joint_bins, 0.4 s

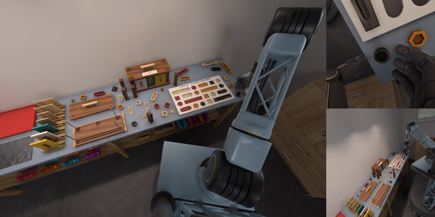R joints 14 57 -15 88 21 37 -40, 735 -304 844, 0 0 -100, 100 1 0, 54, tips 0 -40 176, 30 38 178, 0 37 178, -30 37 178. Torso joints 589. Base. Camera 5 212 1723, 48 7 -87, 14 -99 0

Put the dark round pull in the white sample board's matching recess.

129 131 128 125 129 128 130 90 128 128 128 128 128 128 128 128 128 128 128 128 128 128 128 128
